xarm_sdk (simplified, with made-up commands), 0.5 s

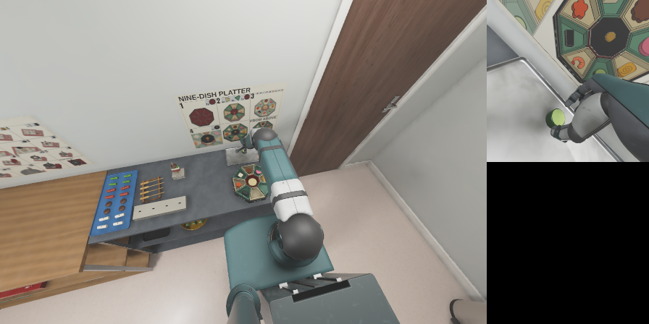R 752 -1 44, 5 -6 -100, 100 5 4, 27, tips 15 18 125, 16 75 126, 7 43 74. Base. Camera 10 159 985, 55 -11 -83, -20 -98 0
arm.set_servo_cartesian([751.8, -0.9, 43.6, 177.5, 3.3, 93.0])
arm.set_gripper_position(236)
arm.move_thumb(15.1, 17.6, 124.6)
arm.move_index(15.6, 75.3, 125.9)
arm.move_middle(6.6, 43.2, 74.4)
base.move(0.0, 0.0, 0.0)

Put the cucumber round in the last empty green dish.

arm.set_servo_cartesian([752.7, -0.5, 28.0, 179.9, 13.1, 106.5])
arm.set_gripper_position(238)
arm.move_thumb(15.2, 17.4, 124.6)
arm.move_middle(6.6, 43.3, 74.1)
